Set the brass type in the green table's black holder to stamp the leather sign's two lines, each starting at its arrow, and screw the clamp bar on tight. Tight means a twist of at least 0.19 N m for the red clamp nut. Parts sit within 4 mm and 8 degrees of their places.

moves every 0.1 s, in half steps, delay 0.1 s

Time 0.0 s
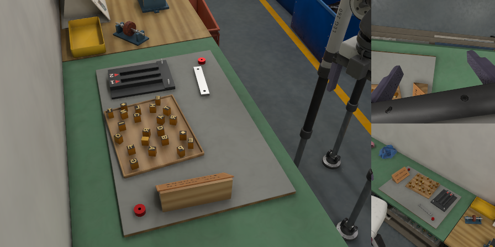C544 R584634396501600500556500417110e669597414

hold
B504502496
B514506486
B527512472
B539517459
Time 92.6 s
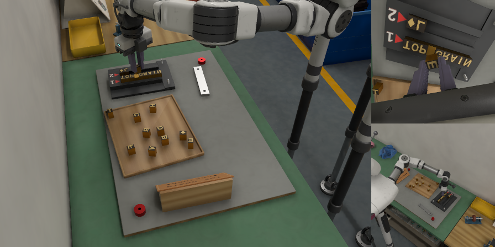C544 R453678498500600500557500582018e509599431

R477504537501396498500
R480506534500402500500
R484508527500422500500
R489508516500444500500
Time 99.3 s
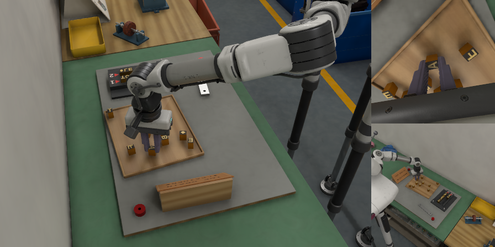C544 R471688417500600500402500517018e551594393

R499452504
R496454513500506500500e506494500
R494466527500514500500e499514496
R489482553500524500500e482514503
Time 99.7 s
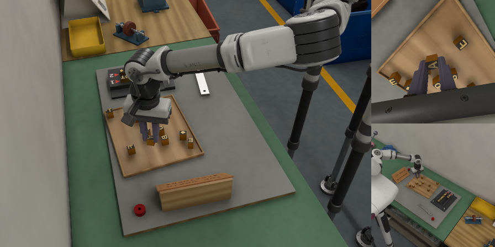C544 R470679419500600500402500522018e552592393

R484494579500532500500e462506516
R479500602498538499500e447504526
R478500614500540500500
R477500618500542500500
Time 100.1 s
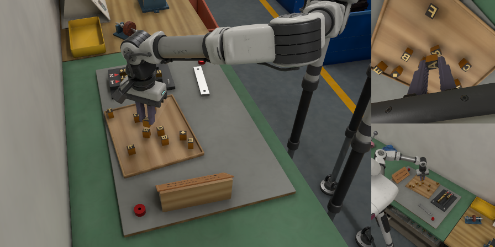C544 R466678440500600500412500547018e542594398

R475500618500540500500
R474500620500540500500
R476500620502540501500
R477498618502542501500
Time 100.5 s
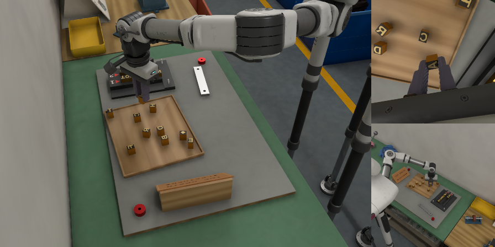C544 R460678465500600500430500571018e527596409

R475498616500542500500
R475500618500540500500
R477500618499540502500
R478502608499540502500
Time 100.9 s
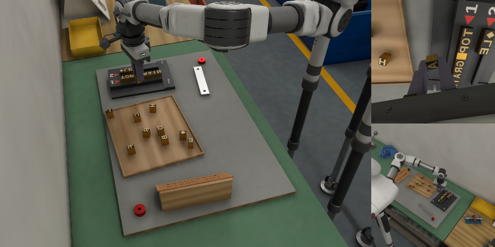C544 R455678490500600500455500589018e513599425

R481506596502536501500
R486510571502528501500
R491508545500520500500
R494504521500512500500
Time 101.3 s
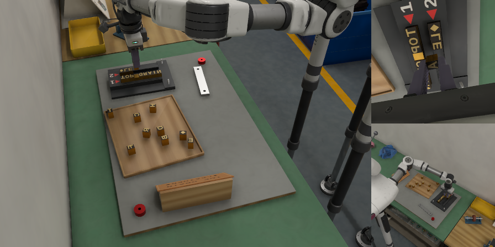C544 R452679506500600500476500597018e505602437

R498502506
hold
R500500500
hold
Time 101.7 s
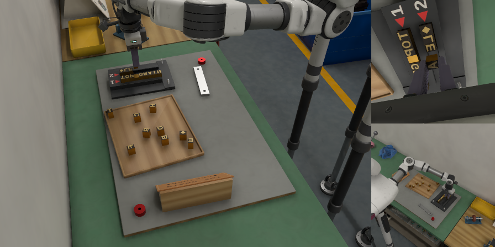C544 R451680507500600500478500598018e505603437

hold
R500514500
R500528500
R498532499
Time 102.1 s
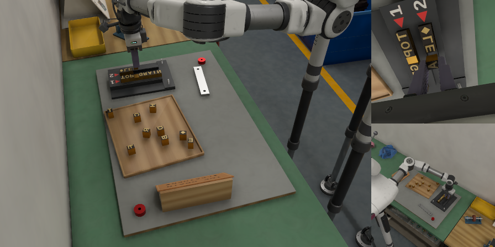C544 R451683507501600500478500597018e505604438

R496526499
R496520499
R498514499
R498508499
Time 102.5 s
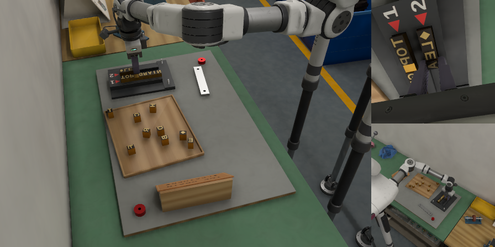C544 R451688507501600500478500597018e504607438

hold
hold
R500502500500500500510
hold
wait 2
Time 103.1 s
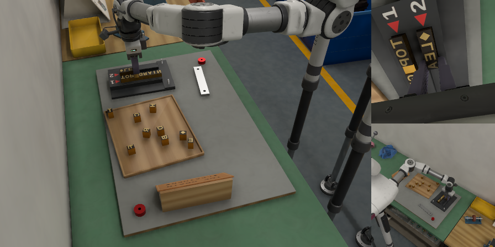C544 R451688507501600500478500598025e504607438

hold
R500494500
R500486500
R499474498
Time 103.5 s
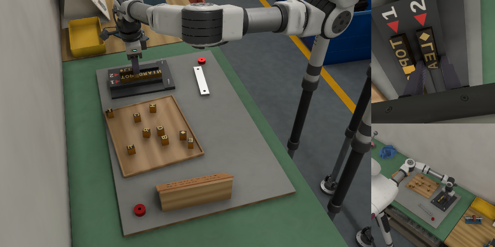C544 R451687507500600500478500597028e504606438

R498468493
R495474480500498500500
R490486464
R481494436500496500500
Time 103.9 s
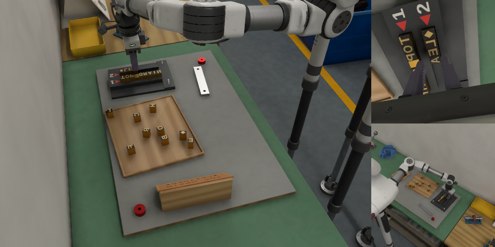C544 R450682504500600500477500597028e506603435

R473498413500496500500
R468500399500496500500
R468500393500496500500
R467500391500494500500
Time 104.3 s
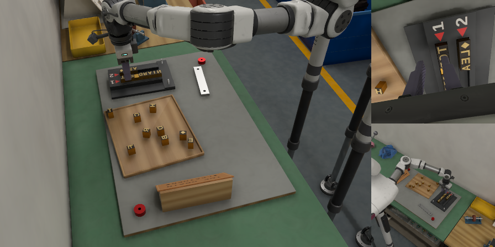C544 R444681485500600500474500597028e511604426

R468500393499494502500
R470504402499496502500
R473508413500496500500
R481512436
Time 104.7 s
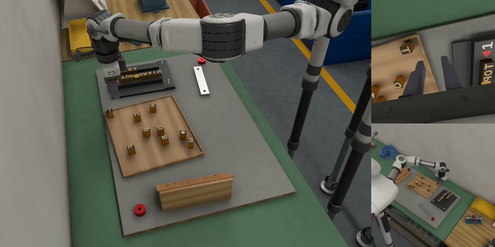C544 R437682463500600500471500596028e515606419

R487512459500498500500
R493506479
R498502493
hold
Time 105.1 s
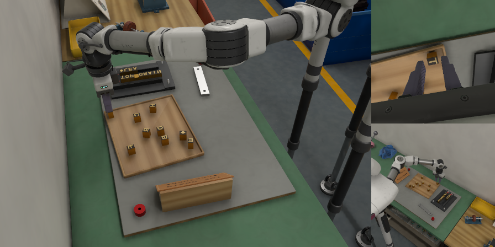C544 R435683455500600501470499595028e515607418

hold
R500500500
R500502500
R500512500500498500500
R500524500500498500496
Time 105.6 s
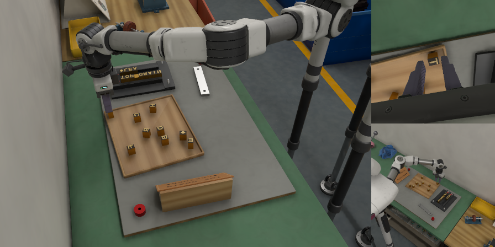C544 R435684455500600501469499595028e515608418

R500528500
R500524500
R498514499
hold
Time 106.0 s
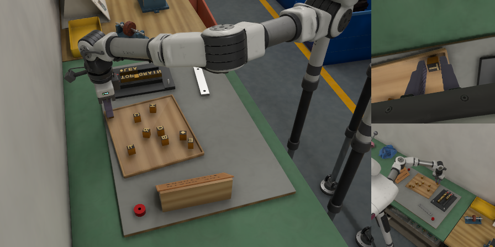C544 R435689455500600500469500595024e515610418

R500500500
R500498500500500500476
hold
R500500500
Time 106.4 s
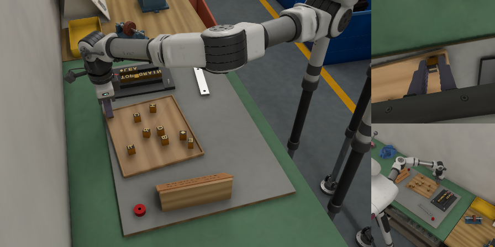C544 R435689455500600500469500595018e515610418

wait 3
R500492500
R500482500
R500464500
R501452502500504500500
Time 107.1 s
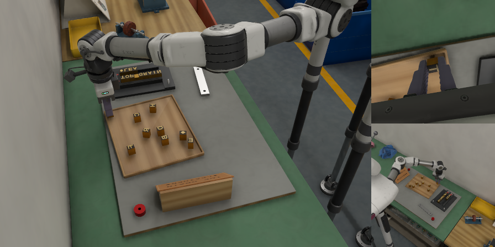C544 R435687455500600501469500595018e515608418

R504454507498518499500
R508466517498536499500
R512480532500564500500
R518492547500590500500
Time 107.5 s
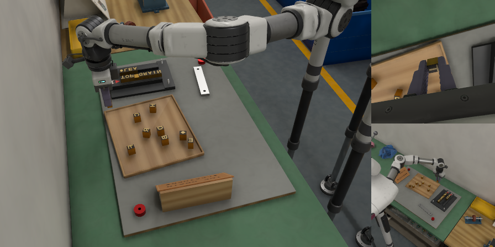C544 R436678458500600500488500599018e516605418

R523500558500606500500
R525500565499610502500
R526500568500612500500
R526500568500612500500
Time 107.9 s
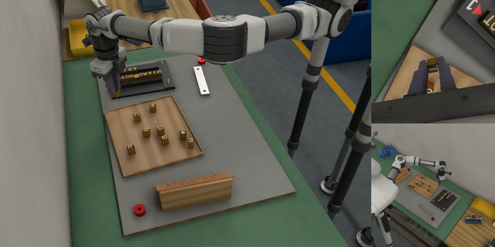C544 R441678471500600500561500579018e514606420

R526500568500612500500
R526500568500614500500
R526500570500614500500
R526500570500612500500
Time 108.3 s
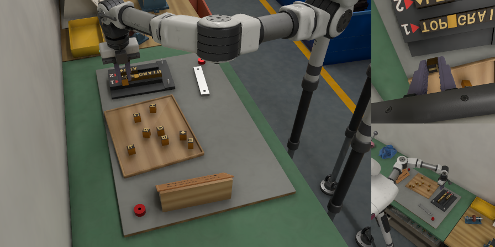C544 R446678485500600500600500507018e511608425

R526500568499612502500
R527500566499614502500
R526502563500612500500
R521506556500604500500
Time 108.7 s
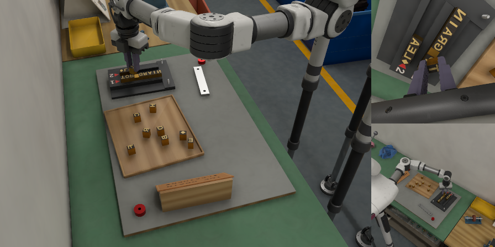C544 R452678500500600500572500430018e507610431

R515510542500582500500
R509510526500558500500
R505506512500532500500
R501502504500512500500
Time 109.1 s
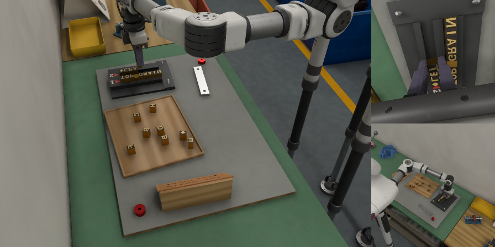C544 R455680508500600500525500403018e505611434

R500500500
hold
hold
hold
R502512501
